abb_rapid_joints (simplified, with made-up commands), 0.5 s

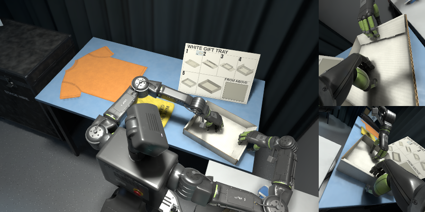R joints 64 80 -58 86 133 -81 -74, 417 -382 833, 5 23 -97, 22 95 23, 37, tips 15 23 124, 21 74 125, 4 75 125, -12 75 121, -27 73 109. L joints 99 -2 -97 83 -97 50 -153, 443 -198 817, 1 0 -100, -46 89 -1, 30, tips 12 -24 123, 21 -69 125, 4 -70 125, -12 -72 121, -28 -74 110. Torso joints 232. Base. Camera -324 -269 1892, 56 29 -78, 48 -88 1
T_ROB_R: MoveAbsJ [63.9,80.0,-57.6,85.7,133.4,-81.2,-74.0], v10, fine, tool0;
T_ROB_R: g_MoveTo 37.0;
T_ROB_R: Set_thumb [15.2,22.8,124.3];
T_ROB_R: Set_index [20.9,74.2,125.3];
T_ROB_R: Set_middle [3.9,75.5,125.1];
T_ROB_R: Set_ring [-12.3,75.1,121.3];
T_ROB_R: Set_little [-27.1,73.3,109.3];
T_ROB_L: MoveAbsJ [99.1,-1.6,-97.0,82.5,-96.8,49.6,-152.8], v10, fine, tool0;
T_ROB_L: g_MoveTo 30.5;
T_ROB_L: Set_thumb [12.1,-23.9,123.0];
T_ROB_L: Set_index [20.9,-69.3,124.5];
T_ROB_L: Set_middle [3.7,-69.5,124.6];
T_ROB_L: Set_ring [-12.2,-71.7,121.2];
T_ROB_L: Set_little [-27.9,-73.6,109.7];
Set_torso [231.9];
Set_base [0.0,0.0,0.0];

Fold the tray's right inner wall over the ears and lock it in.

T_ROB_R: MoveAbsJ [69.1,76.2,-58.4,91.6,117.1,-84.8,-61.5], v50, fine, tool0;
T_ROB_R: g_MoveTo 33.4;
T_ROB_R: Set_thumb [15.1,22.3,124.2];
T_ROB_R: Set_index [20.9,71.2,125.3];
T_ROB_R: Set_middle [3.9,71.1,125.1];
T_ROB_R: Set_ring [-12.3,72.5,121.3];
T_ROB_R: Set_little [-27.1,73.2,109.4];
T_ROB_L: MoveAbsJ [98.1,-1.8,-98.1,82.7,-98.0,48.9,-152.1], v20, fine, tool0;
T_ROB_L: g_MoveTo 16.0;
T_ROB_L: Set_thumb [15.5,-27.8,123.0];
T_ROB_L: Set_index [20.5,-68.2,124.6];
T_ROB_L: Set_middle [3.6,-69.4,124.6];
T_ROB_L: Set_ring [-12.2,-71.5,121.2];
T_ROB_L: Set_little [-28.0,-73.5,109.7];
Set_base [0.0,0.1,0.0];
